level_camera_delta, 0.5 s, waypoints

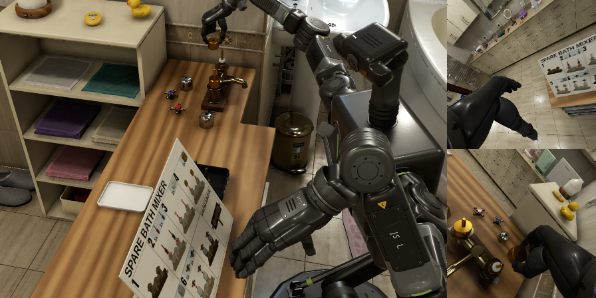R -19 859 1659, -1 100 0, -99 -1 -12, 20, tips 15 22 124, 14 69 125, 6 45 62, -10 42 56, -22 42 51. L 92 623 500, 0 100 0, 99 0 16, 96, tips 15 12 123, 21 -106 124, 4 -106 125, -13 -107 122, -28 -104 102. Base. Camera 1838, 1 64 77, 100 -2 0

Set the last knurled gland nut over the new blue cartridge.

R532489487500468500485t501523493i503478493m500499501r500499501l500500500 L500500500 B500500500
